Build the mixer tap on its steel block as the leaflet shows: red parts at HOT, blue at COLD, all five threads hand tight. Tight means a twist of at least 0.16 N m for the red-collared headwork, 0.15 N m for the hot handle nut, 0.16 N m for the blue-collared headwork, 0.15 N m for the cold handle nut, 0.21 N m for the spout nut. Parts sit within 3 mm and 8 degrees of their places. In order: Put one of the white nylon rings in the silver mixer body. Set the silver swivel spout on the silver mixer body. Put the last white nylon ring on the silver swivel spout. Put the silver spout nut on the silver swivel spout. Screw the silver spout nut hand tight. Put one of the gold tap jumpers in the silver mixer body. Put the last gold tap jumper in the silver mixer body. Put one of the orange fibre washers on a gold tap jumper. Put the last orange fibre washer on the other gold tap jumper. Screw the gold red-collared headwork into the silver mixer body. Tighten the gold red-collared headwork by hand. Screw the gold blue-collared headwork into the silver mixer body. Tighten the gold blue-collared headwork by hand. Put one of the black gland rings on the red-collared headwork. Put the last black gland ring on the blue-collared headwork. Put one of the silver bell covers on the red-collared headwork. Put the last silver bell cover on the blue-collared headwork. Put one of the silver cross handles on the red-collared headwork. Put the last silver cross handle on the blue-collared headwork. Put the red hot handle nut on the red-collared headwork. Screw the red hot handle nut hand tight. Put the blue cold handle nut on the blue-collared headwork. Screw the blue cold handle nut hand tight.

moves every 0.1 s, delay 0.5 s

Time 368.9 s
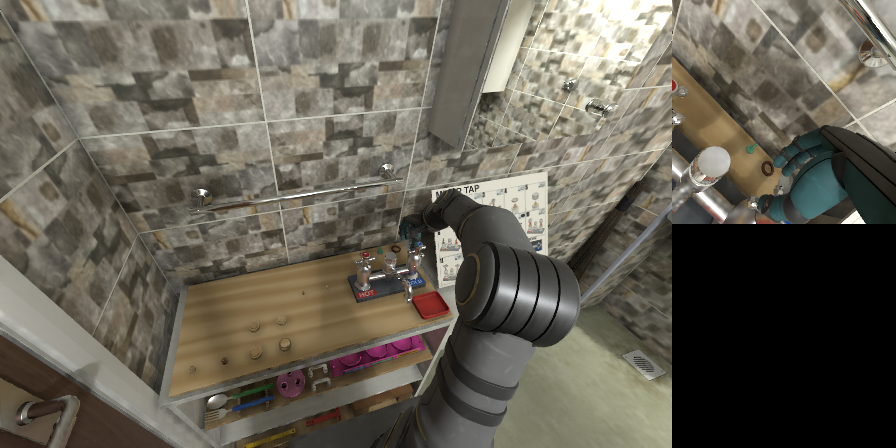C539 R553626387500600500474500597031t513517604i520561605m505561605e545553290

R523500509
R525500505m499495499
R524500502
R520500508m500496499
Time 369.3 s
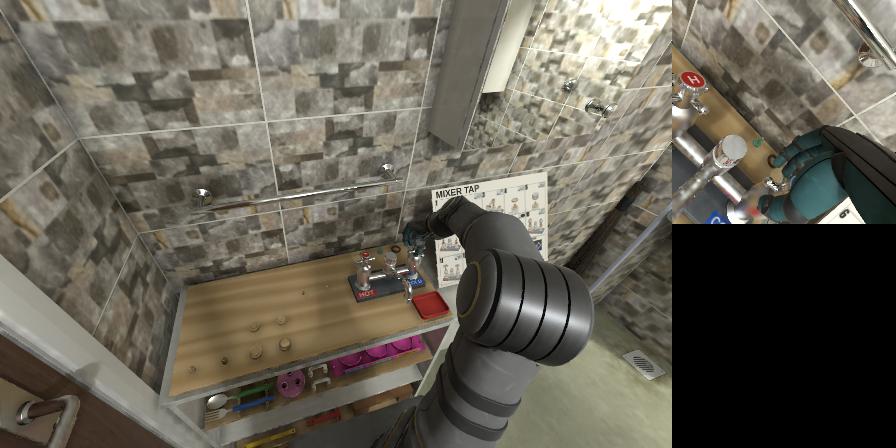C539 R555626381500600500474500597031t513517604i520561605m505562605e544552287

R512501517i499494499m500499500
R499500522i499495499m500501500
R489500521i500499500
R484500510
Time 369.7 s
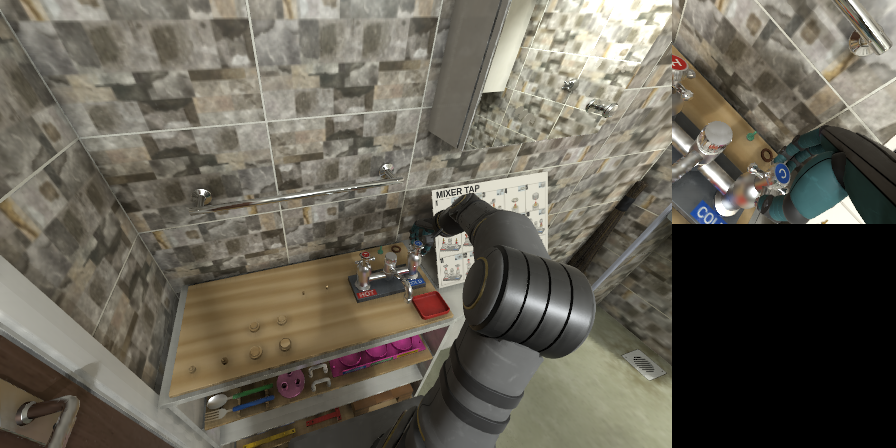C539 R563626384500600500474500596033t513518604i521566606m505561605e548554289

R483500499
R483500493
R481500493
R478500496
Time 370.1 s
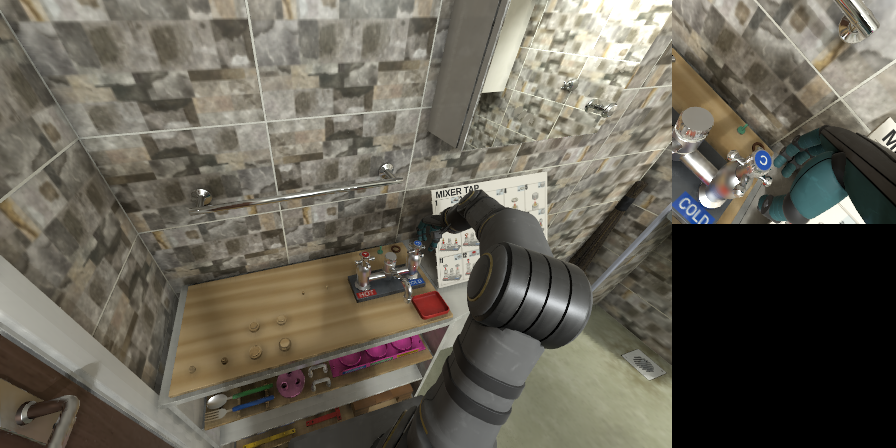C539 R565626389499600499474500597030t513517604i520560605m505561605e550557294

R477500498t506503500
R481500492t507506500
R488500484t505508500
R499499478t501503500
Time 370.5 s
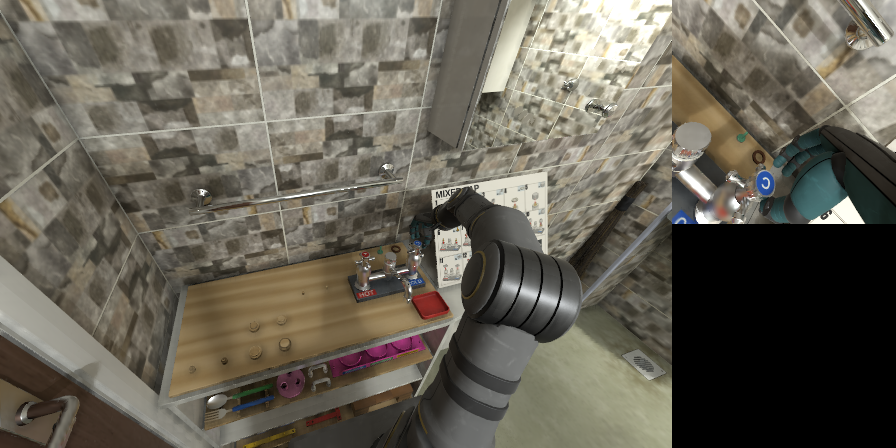C539 R560626388500600500474500597033t508515604i520561605m505561605e547555293

R508499479t499500500
R514500490t498499500
R517500502
R519500509
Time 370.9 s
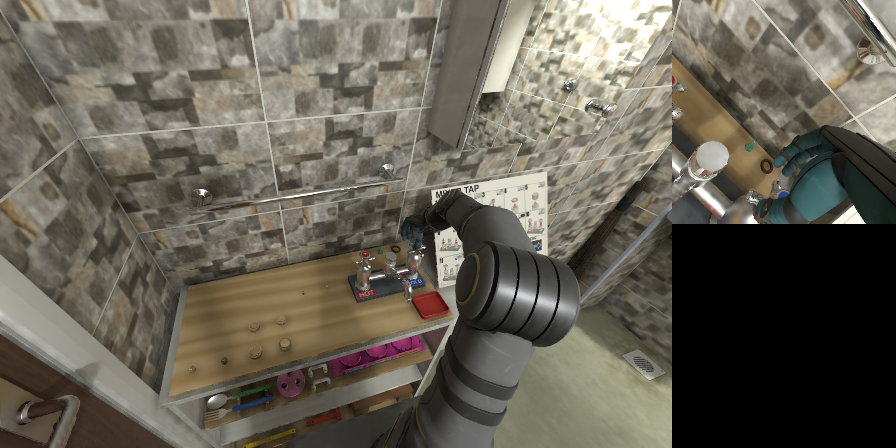C539 R554626387500600500474500597031t514517604i520561605m505561605e544553290

R523500509
R526501505m499496500
R524500502m499495499
R520500508m500496500
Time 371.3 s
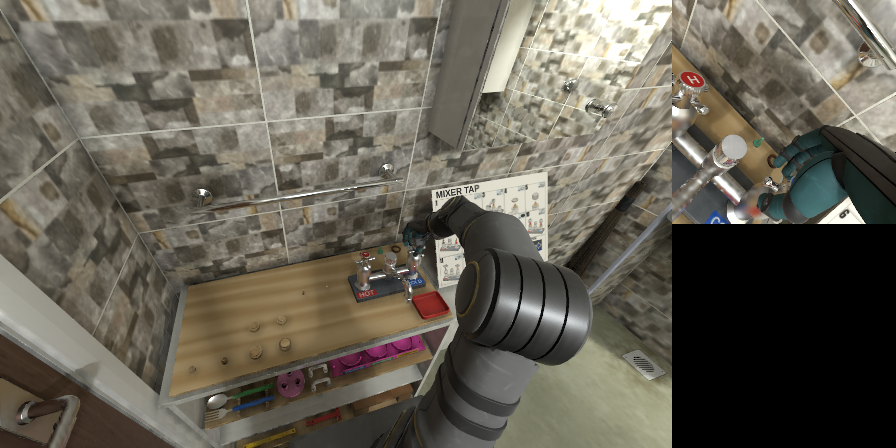C539 R555626381500600500474500597031t513518604i520561605m505562605e544552287

R512501516i498494500m500499500
R499500522m500501500
R489500521i500499500
R484500510
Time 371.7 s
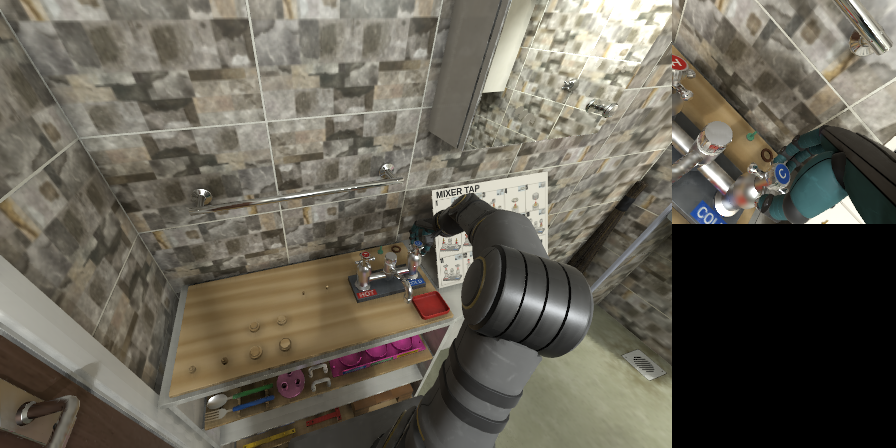C539 R562626384500600500474500596033t513518604i521565606m505562605e547554290

R483500498
R482500493
R481500493
R478500497
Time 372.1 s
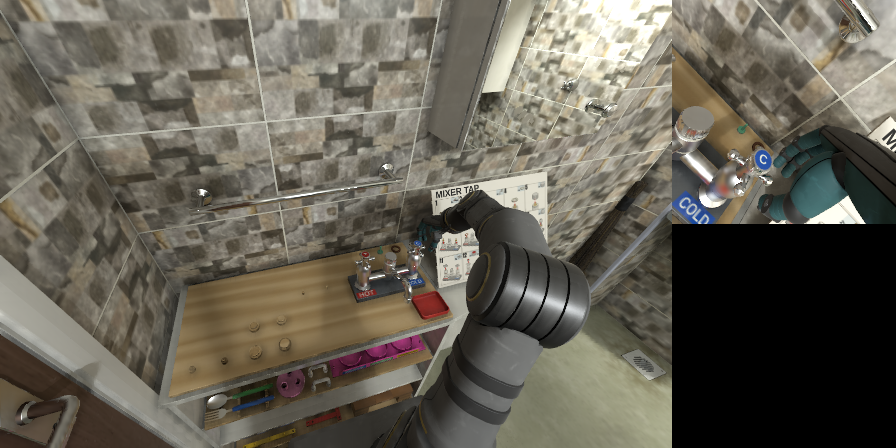C539 R564626389500600499474500597030t513518604i519560606m505561605e550556294

R477500498t506503500
R481500492t507506500
R488500484t505508500
R499499478t501503500
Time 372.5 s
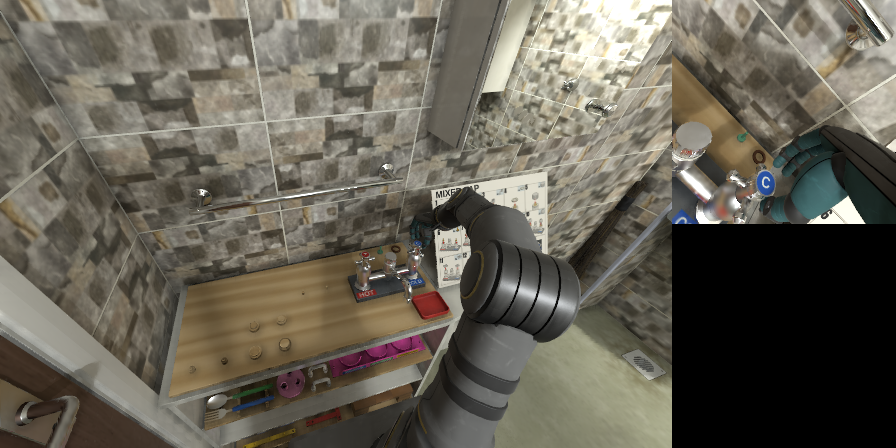C539 R560626389500600500474500597032t509516604i520561605m505561605e547555293

R508499479t499500500
R515500490t498499500
R517500502
R520500509
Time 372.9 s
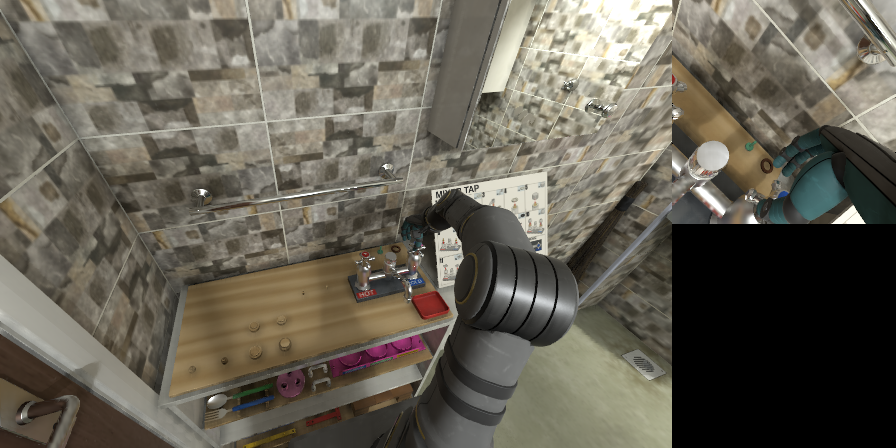C539 R553626387500600500474500597031t514517605i520561605m505561605e544553290

R522500509
R518501506m499496500
Rm500495499
R505500501m500496499
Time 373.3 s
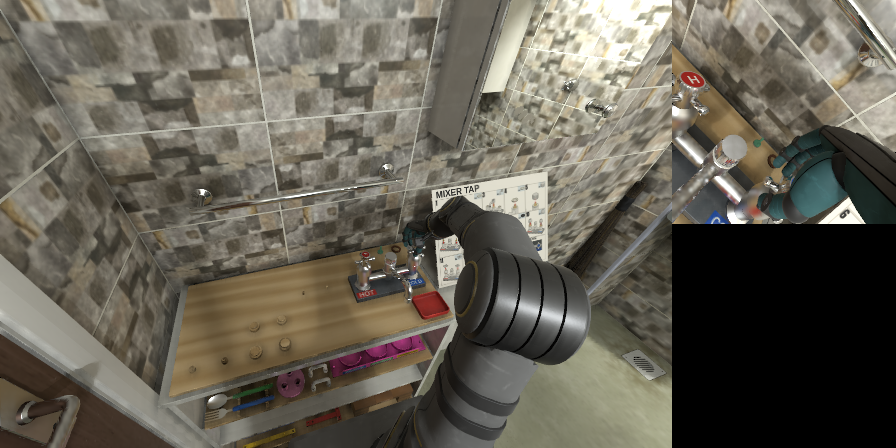C539 R555626381500600500474500597030t513518605i520561605m505562605e544552287

Rm500499500
Ri498495499
Rm500501500
Ri498494499
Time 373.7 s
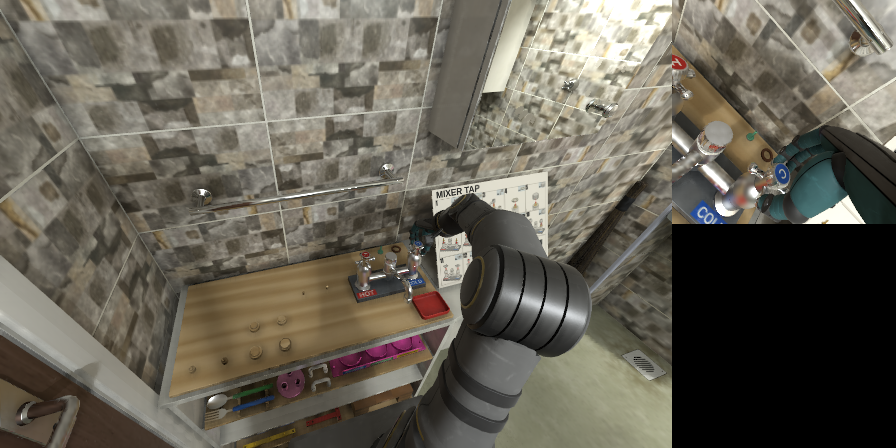C539 R561626384499600500474500596032t513518605i521564606m505562606e547554290

hold
Ri499493499
R503500499i499492499
R510500498
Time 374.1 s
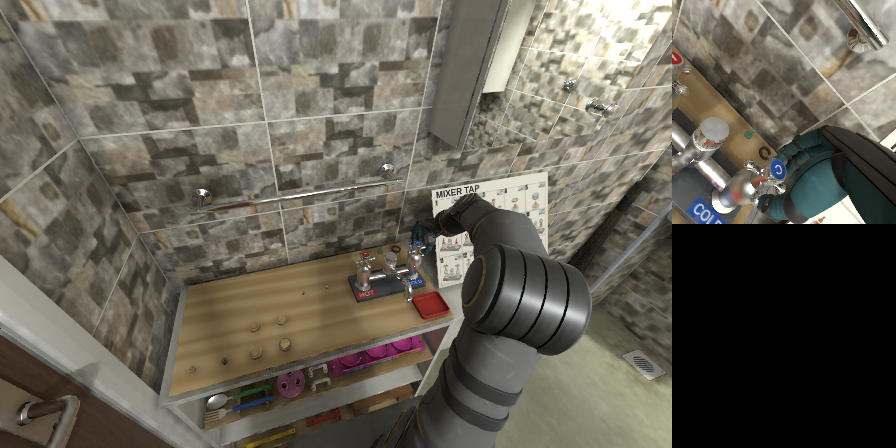C539 R562626384500600500474500597032t513518605i521564606m505561605e547554290

R516500500i499491499
R516500509
R509500517i499490498
R496500522
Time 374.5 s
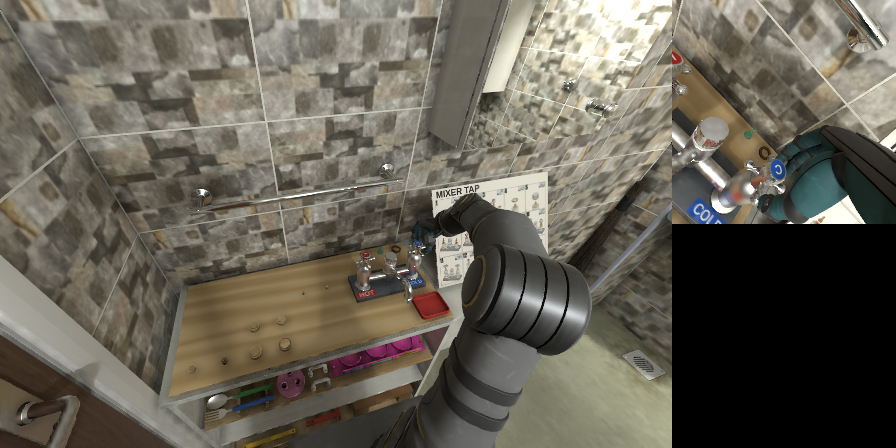C539 R562626384500600500474500597032t513518605i520564606m505561605e547554290

R487500519i501503500
R483500508i501506501
R483500497
R483500492
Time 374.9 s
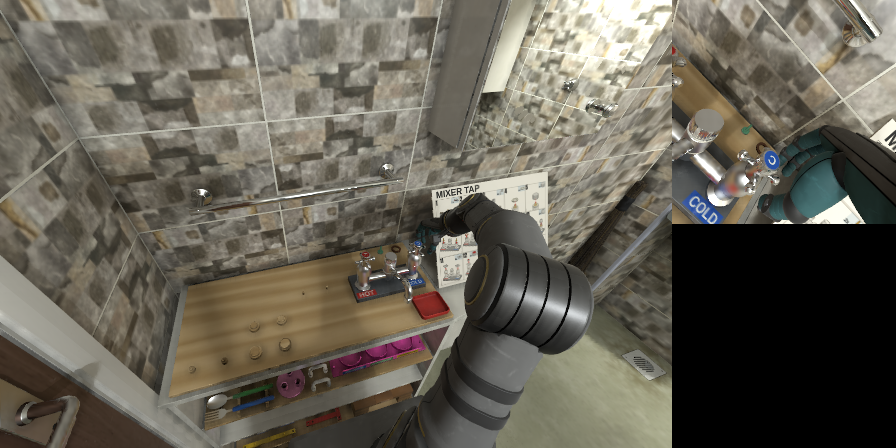C539 R566626385500600500474500597029t513518605i519558605m505561605e549555292

R480500493
R478500497t504500500
R477500497t506503500
R482500491t507506500
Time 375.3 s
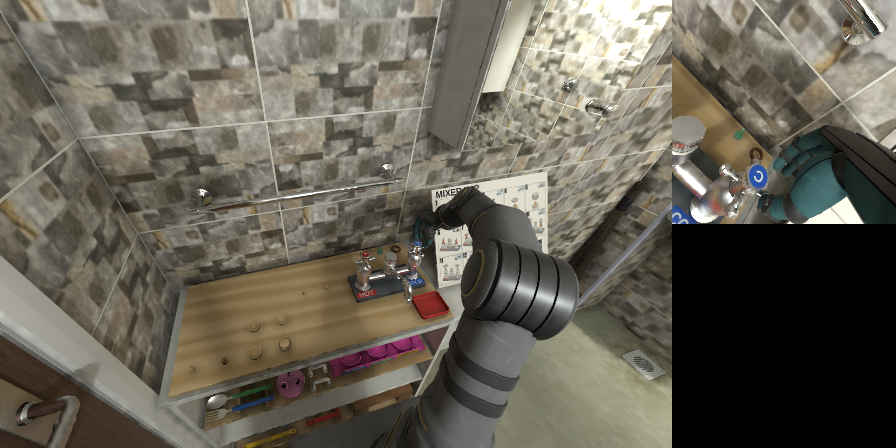C539 R562626390500600500474500597029t512518605i520559605m505561605e548556294

R490500482t505507499
R501499477t500502500
R510499481t498500500
R515500493
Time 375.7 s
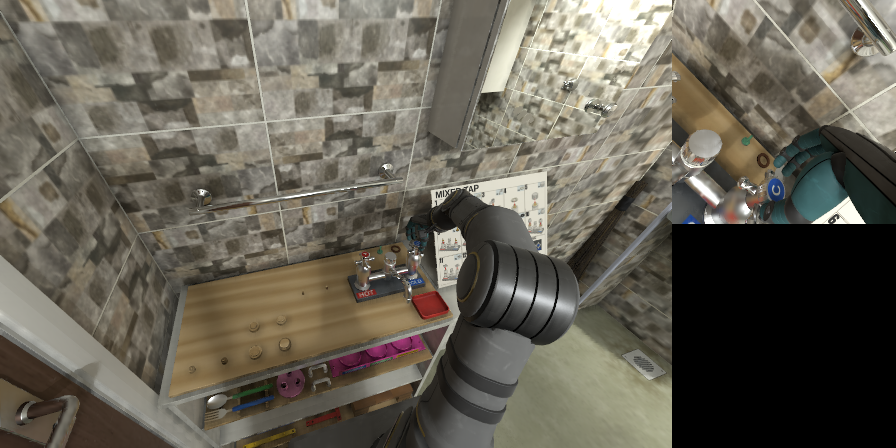C539 R556626388500600500474500597036t510512605i520561605m505561605e545554292

R518501504
R520500509
R524500508
R525500504m499495499
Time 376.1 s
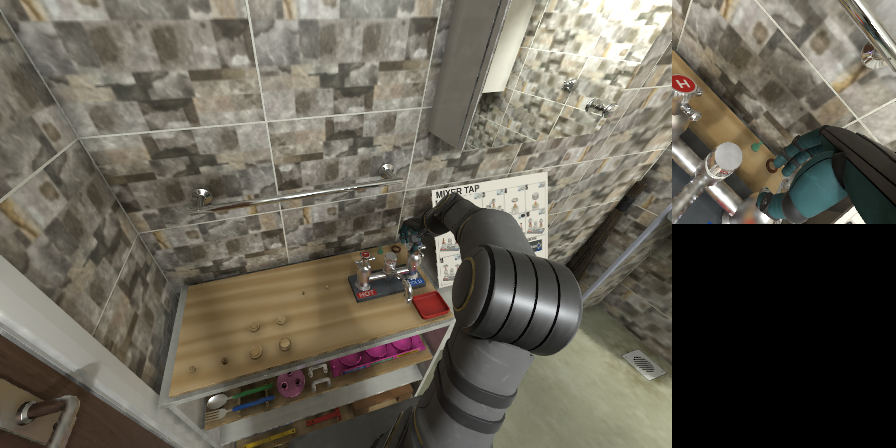C539 R554626382500600500474500597030t514518604i520561605m505561605e543552287

R524501503m499494499e513505504
R519501510i499496500
R510501518i499493500m500500501
R496500522m500501500
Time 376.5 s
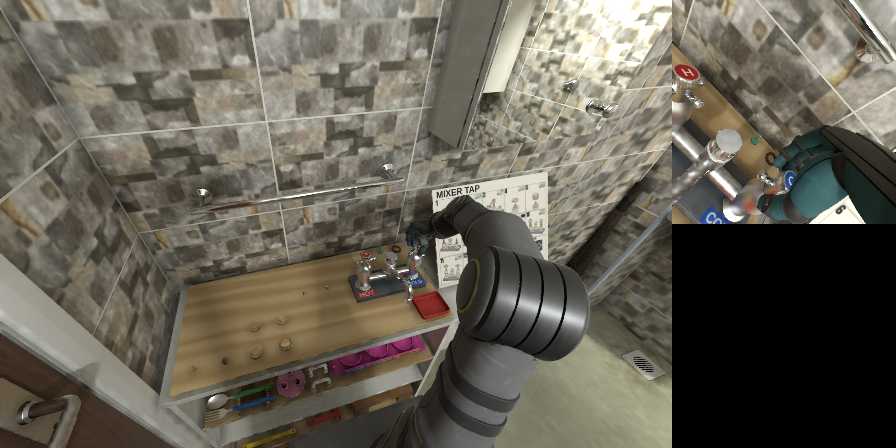C539 R560626383500600500474500596033t513518604i520562605m506565606e546553289

R488500519i500499500
R484500507i500501500
R483500497
R482499492
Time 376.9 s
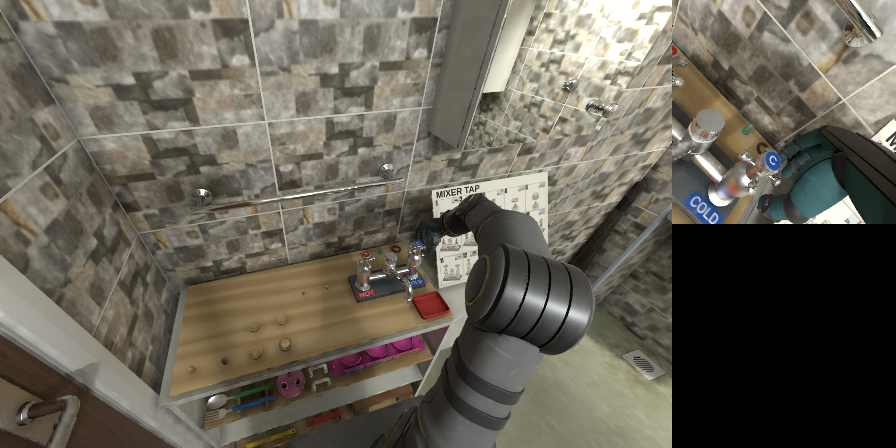C539 R566626385500600500474500597030t513518604i520562605m505560605e550555292

R480499494
R478499497t504501500
R478500498t506503500
R481500491t508507500
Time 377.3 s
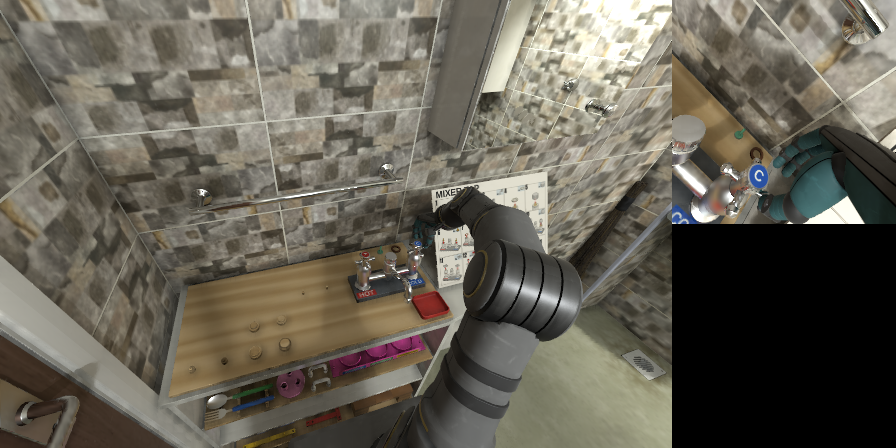C539 R562626390500600500474500597030t511518604i520561606m505561605e549556294

R490500482t505507500
R501499477t500502500
R510500480
R515500493t498499500
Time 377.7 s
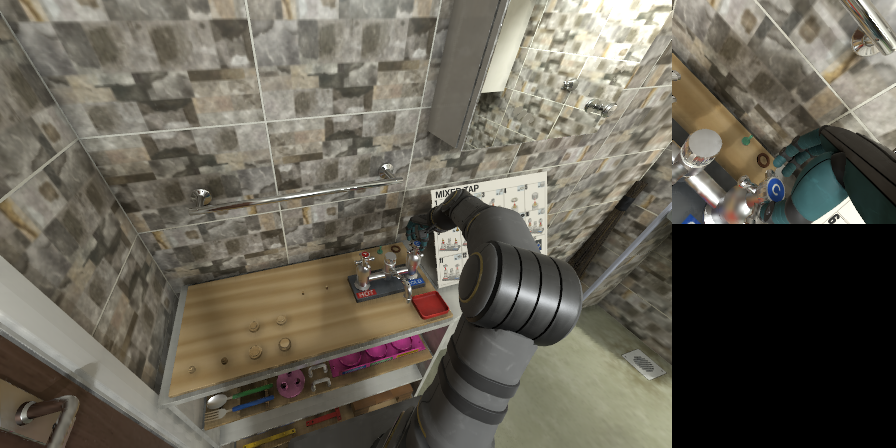C539 R556626388500600500474500597036t509512605i520561606m505561605e546554292

R516501505
R515500513
R514500515500494500500
R509500511500475500500m499497500
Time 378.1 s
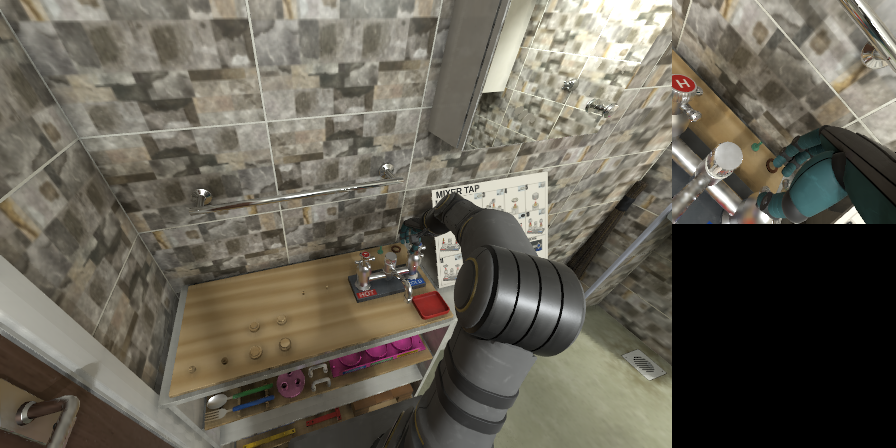C539 R554626382500600500474500597030t514519605i520561606m505561605e543552287

R503500506500455500500
R501500503501442500500
R501500502501436500500
R501500501501434501500m500501500
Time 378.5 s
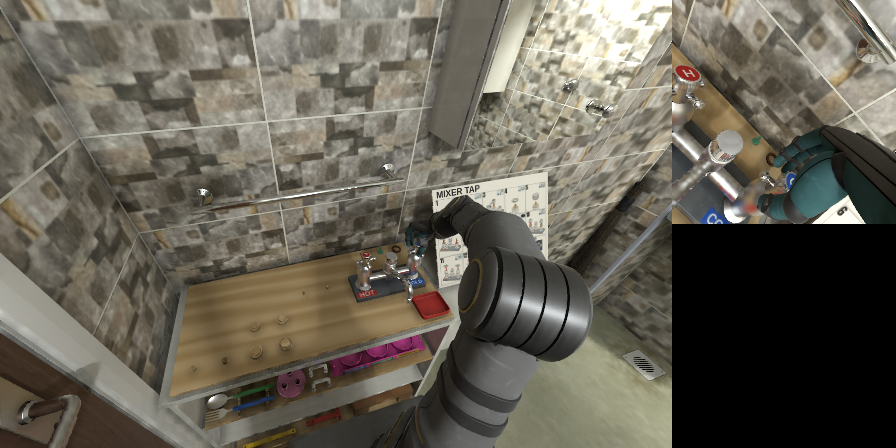C539 R558626383500600500473500596031t513518605i520561606m506563605e546553290

R502500500500440501500
R501501499500459501500
R501501499
hold
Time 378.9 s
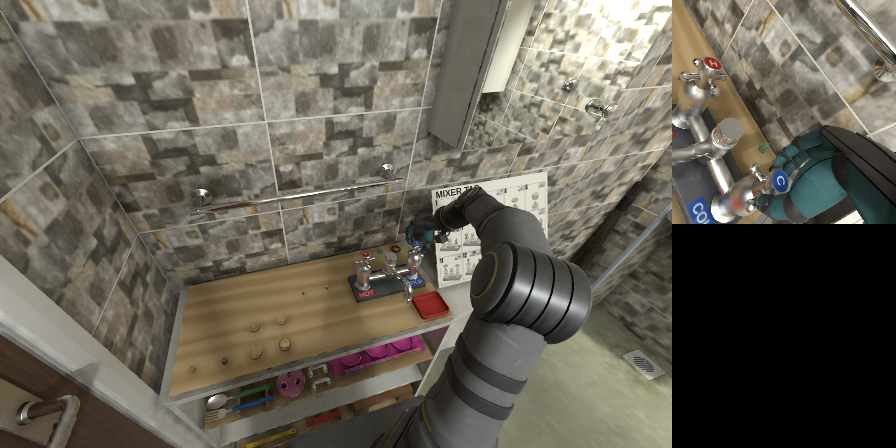C539 R559626386500600500425500566030t513518605i520561606m505561605e557562299

hold
hold
Rt500501500i500498500m500499500
Rt500505500i500494500m500495500
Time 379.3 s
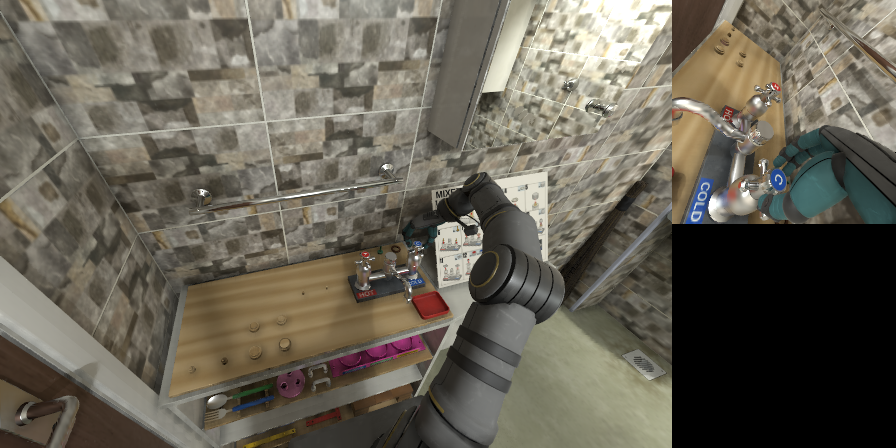C539 R559626385500600500402499519031t513518605i520561606m505561605e562574309

hold
Rt499505500i500494500m500495500
Rt499505500i500494500m500495500
Rt500499500i500499500m500495500
Rt500503499i499497499m500499499
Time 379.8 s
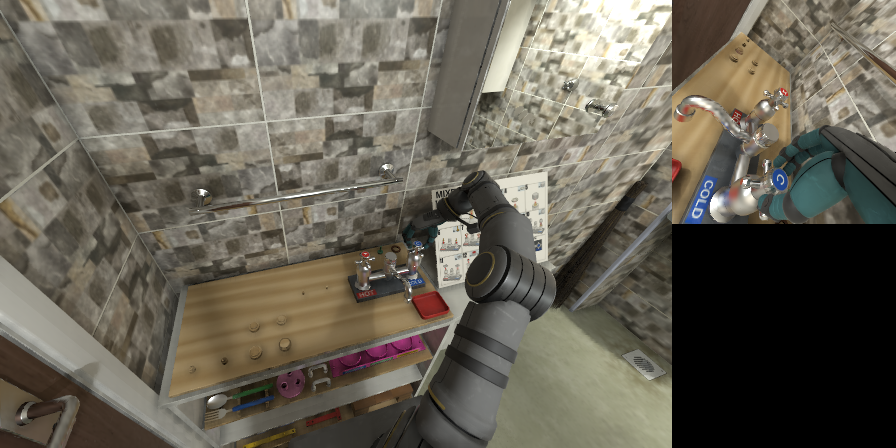C539 R560626385499600500401499517028t513519605i520559606m505560605e562574310

Rt501514496i499492497m500495497
Rt502524492i498487496m500491496
Rt503527489i498485495m500488495
hold
R500499500500502499500t504525490m499488495
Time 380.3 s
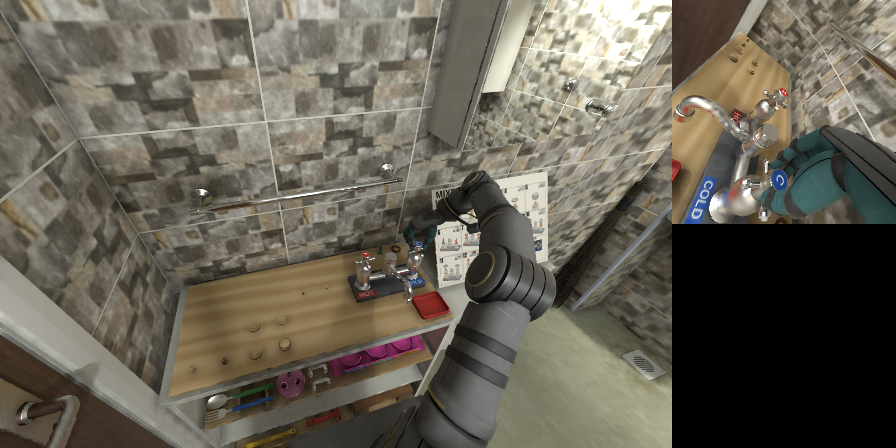C539 R559626385499600500401499517020t513522605i520555606m505555605e562574310

R500499500500505499500t503518494i498488496m499491497
R500499500500510500500
R500499500500515500500
R500499500500519500500
R500499500500522500500t504521493i497488496m499490496
R500500500500522500500t505523491i497487496m499489495
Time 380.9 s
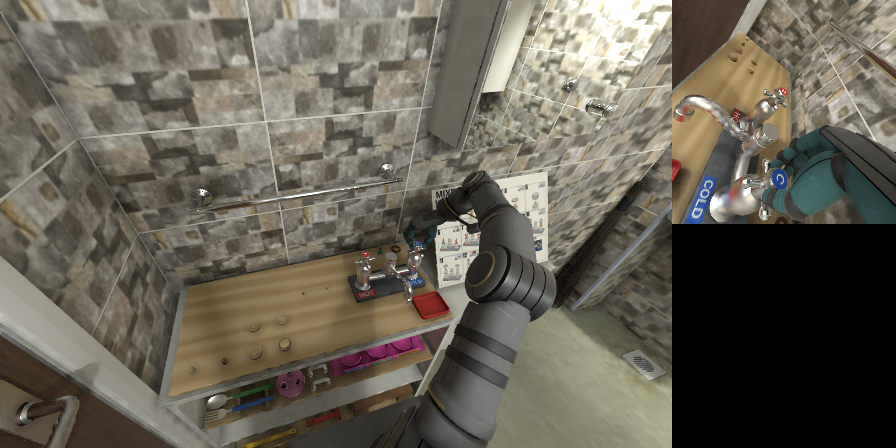C539 R559626385500600500402500519017t512524604i521554606m505554605e562573309

R500500501500523500500t505526489i497486495m499487494
R500500501500523500500
R500499501500523500500t506526490
R500499501500522500500i496486495
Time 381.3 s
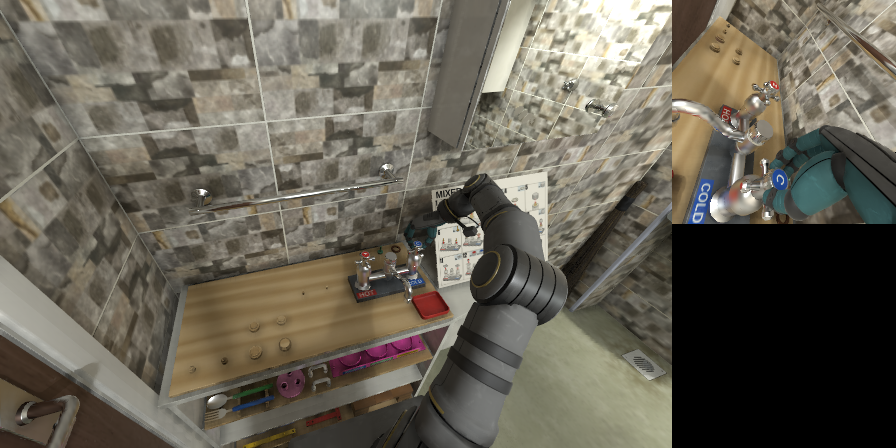C539 R559626385500600500407500537017t512524604i521553605m505555605e561569305

R500499501500522500500
R500499501500523500500
R500499501500523500500
R500499501500523500500t508526490
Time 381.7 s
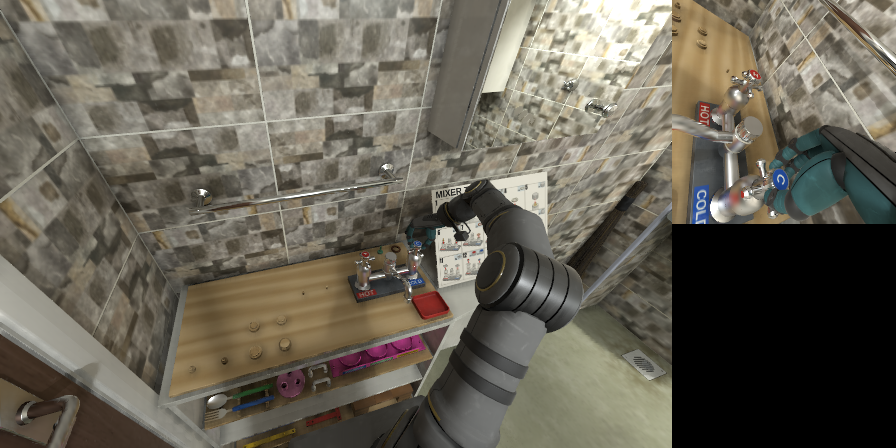C539 R559626385500600500420500560016t511525604i522553605m504554605e558563300

R500499501500523500500
R500499501500523499500
R500499501500522499500
R501499501500522500500
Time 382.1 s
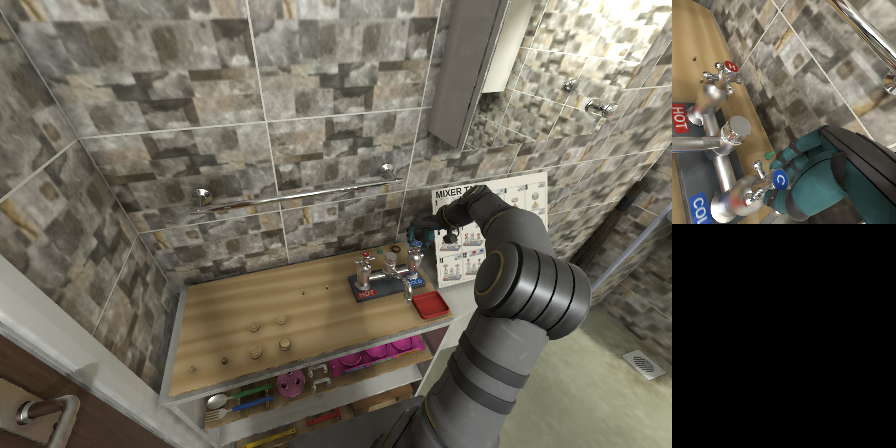C539 R559626385500600500438500578016t510525604i521553605m504554605e554559296

R501499501500523500500t509526489
R501499501500523500500
R501499501500523500500
R501499501500519500500
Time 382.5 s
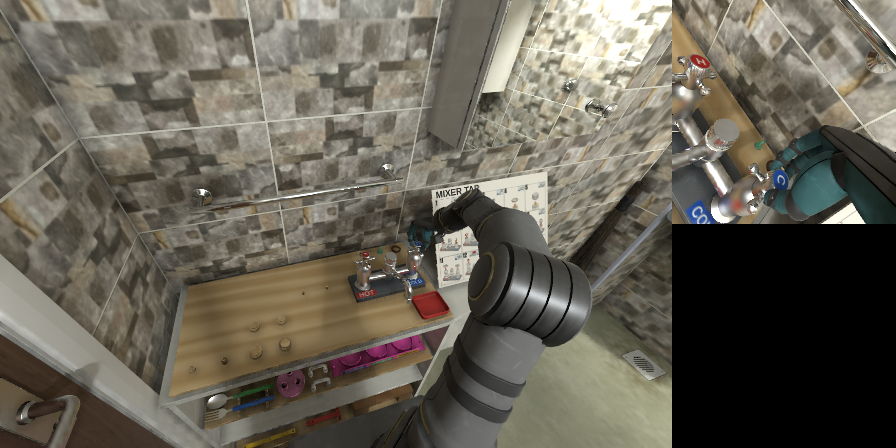C539 R559626385500600500462500593016t510525604i521552605m504554605e549555292

R501499501500515499500
R501499501500511499500
R501499501500509499500
R501499500500508500500t510526489i497486495
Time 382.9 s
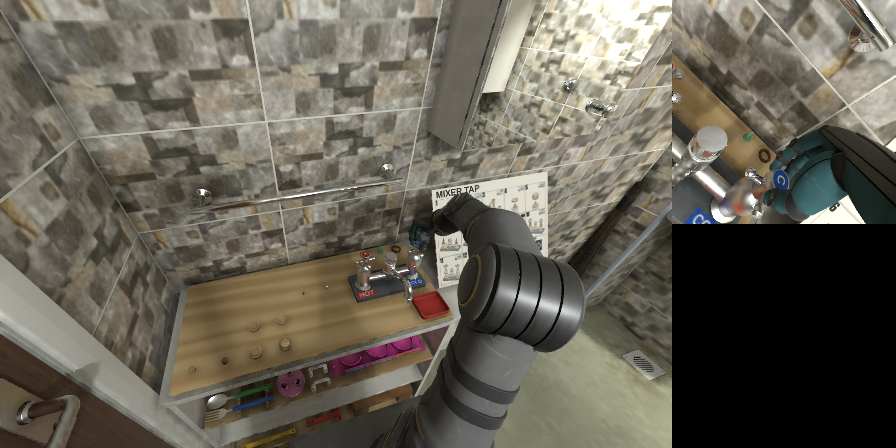C539 R559626385499600500484500599016t511525604i521552605m504554605e545553290

R501499500500508500500
R502499500500508500500
R502500501500508500500
R502499501500508500500
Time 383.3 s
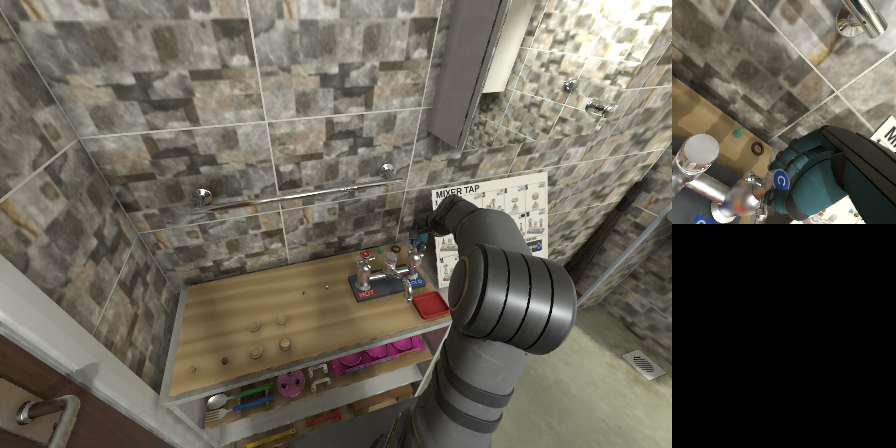C539 R559626385500600500498500600016t510525604i521552605m504554605e542552289

R502499501500508499500
R501500500499508499500t511526489i496486494
R501500500499508500500
R502500500500508500500
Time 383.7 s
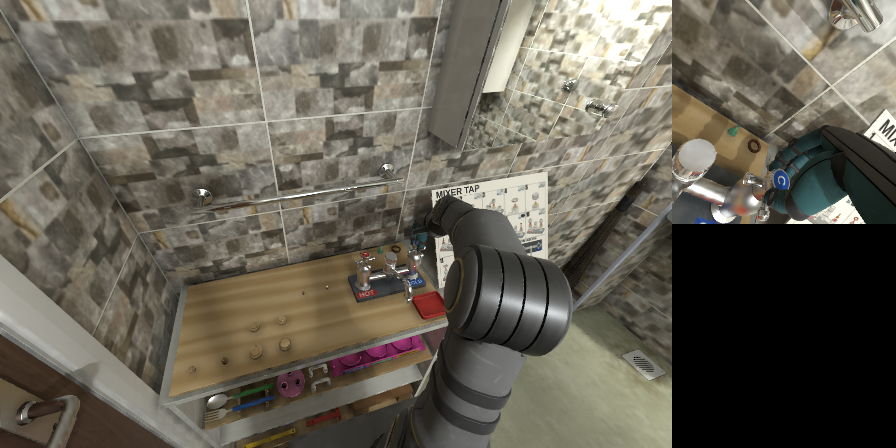C539 R559626385500600500507500600015t510525604i522551605m504554605e541552289

R501500500500498500500
hold
Rt512527488
hold
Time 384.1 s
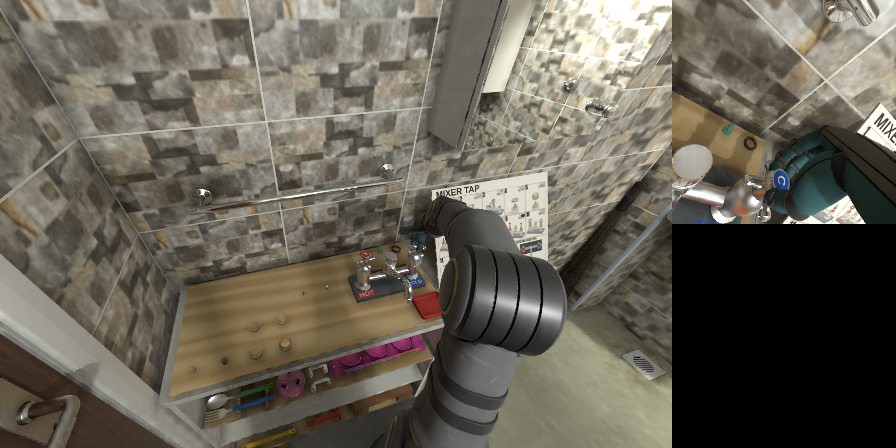C539 R559626386500600500516500599015t511525604i521551605m504554605e539552288

hold
Rt506515495i497492497m501493497
R501499501t500501500i500499500m500499500
R500498501t499499500i500501500m500501500
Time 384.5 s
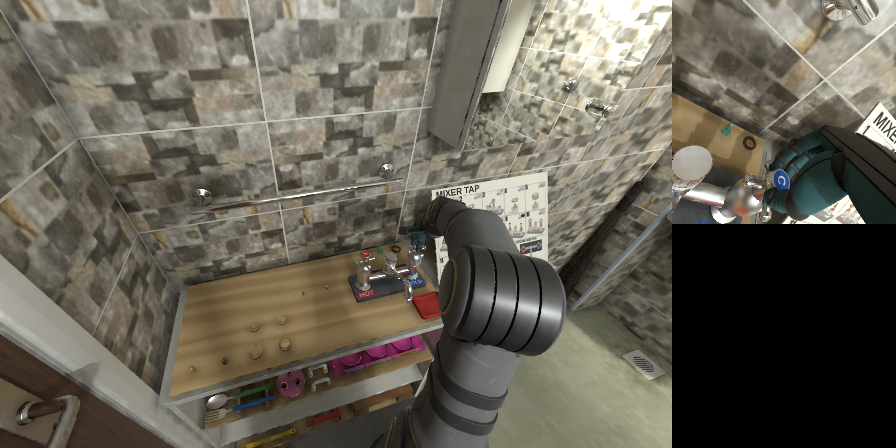C539 R559626385500600500513500599015t512525604i521551605m504554605e539552288

Rt500499500i500501500m499501500
R500497500t501499500i500502500m500502500
R500496500t501498500i500502500m500503500
R500493500t501493500i500509500m500508500
R500490499500499500500t501488500i499514500m500513500
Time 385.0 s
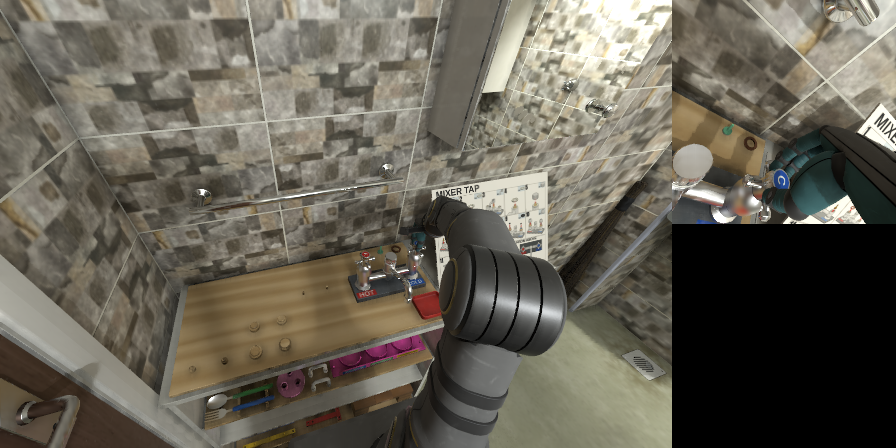C539 R559626386500600500513500599018t512523604i522552605m505555605e539552288

R500483496500495500500t500490500m501509500
R501476493500490500500t500494500
R501473488500484500500i499502500
R501474484500480500500
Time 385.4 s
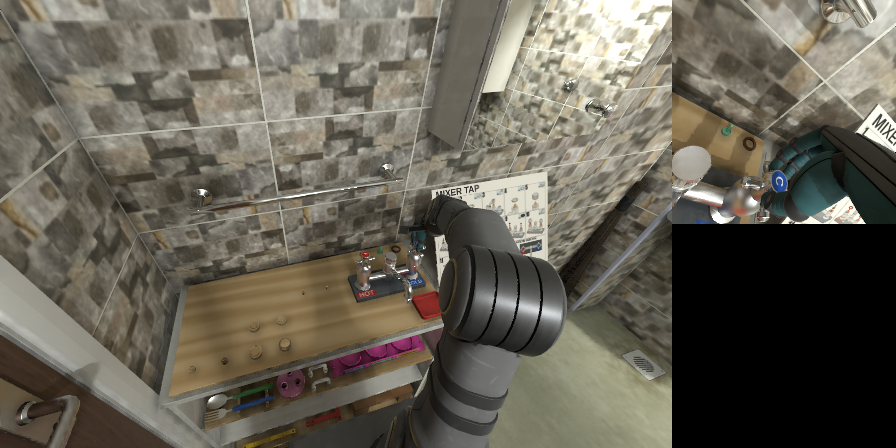C539 R559625385500600500513500599025t512520605i522557606m504559605e539552288

R501478479500477500500
R501481476500477500500
R501485474499477500500t500501500
R501489473499477501500
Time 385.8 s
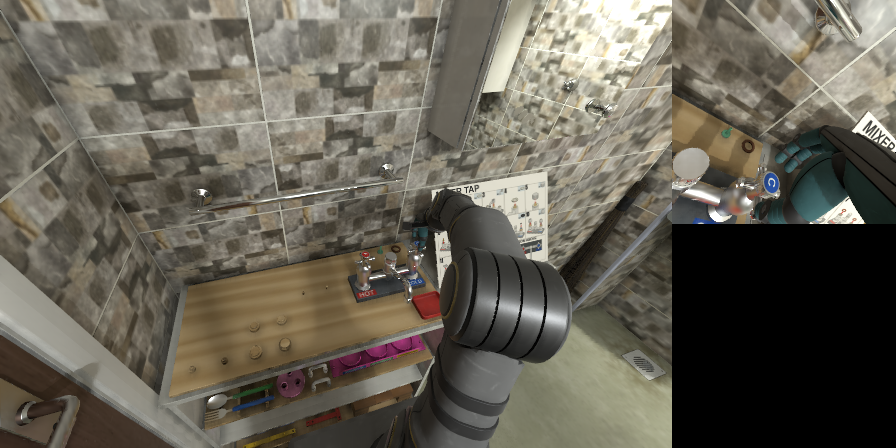C539 R559620384500600500507500600045t512510605i521568606m505568605e539551285

R501492475499479501500
R501494478500483501500
R501496486500489500500
hold
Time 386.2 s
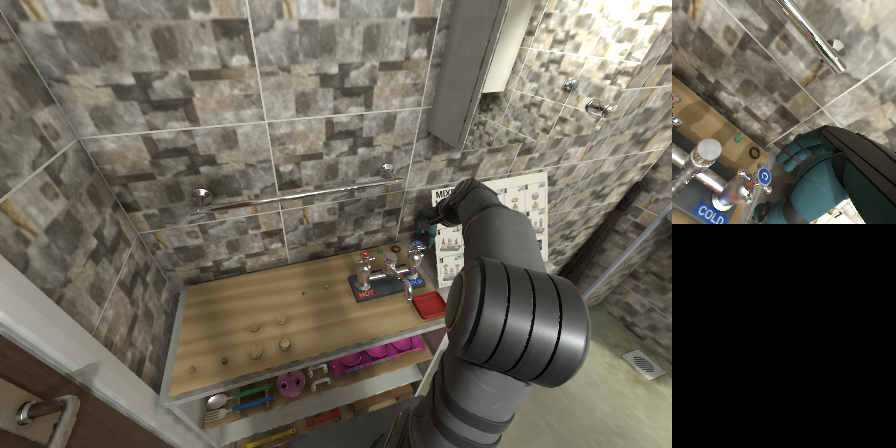C539 R559612377501600500482500598046t512510605i520568606m505568605e538549280

hold
hold
R500500500
hold
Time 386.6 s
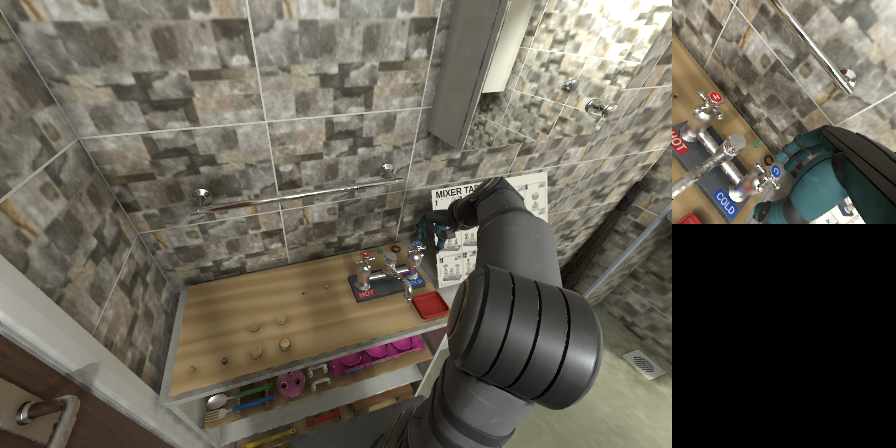C539 R560609368500600500459500591045t512511605i520568606m505568605e537549278

hold
hold
hold
hold
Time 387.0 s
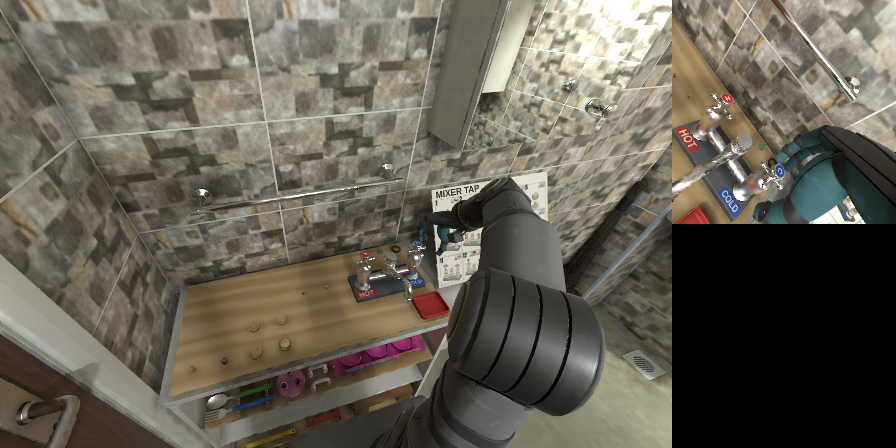C539 R560609368500600500458500591045t512511605i520568606m505568605e537549278

hold
hold
hold
hold
